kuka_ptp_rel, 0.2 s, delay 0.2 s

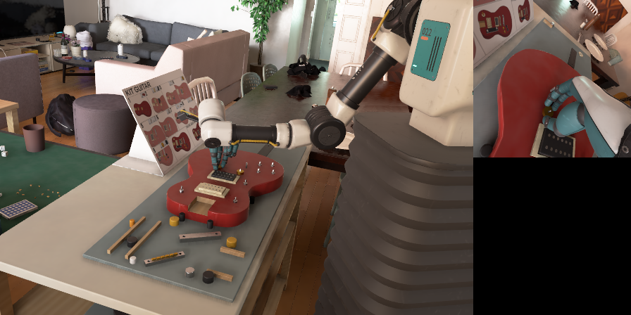R joints 20 10 69 -24 -107 115, 406 -412 69, 0 0 -100, -55 -84 0, 16, tips 15 31 124, 24 62 126, 6 62 126, -10 43 56, -22 42 51. Torso joints 444. Base. Camera 611 739 604, -20 -90 -40, -98 18 9

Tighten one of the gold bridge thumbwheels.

PTP_REL {A1 -8.04, A2 3.01, A3 9.68, A4 4.42, A5 12.25, A6 -19.28}
GRIP(27.7)
SET_index({index_x -0.2, index_y 1.0, index_z -0.3})
SET_middle({middle_x 0.0, middle_y 0.3, middle_z -0.2})
SET_ring({ring_x 0.0, ring_y -1.3, ring_z 4.5})
SET_little({little_x 0.9, little_y -1.3, little_z 5.2})
